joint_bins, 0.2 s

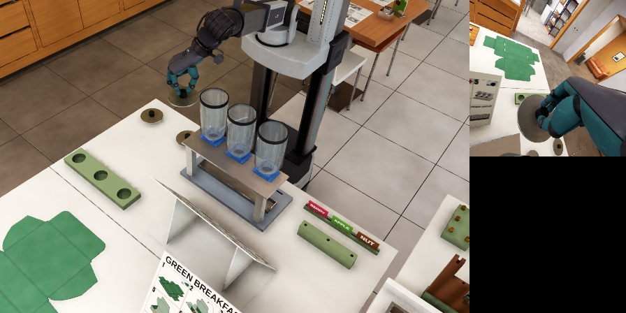R joints -18 113 237 -30 -90 52, 775 154 1229, 0 1 -100, 78 -63 0, 16, tips 16 31 122, 24 62 123, 6 61 123, -8 29 64, -17 31 56. Torso joints 654. Base. Camera 1516 912 2067, -55 -40 -73, -64 77 6

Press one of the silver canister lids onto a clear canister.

128 128 128 128 128 128 1 128 128 128 128 128 128 128 128 128 128 128 128 128 128 128 128 102 157 128
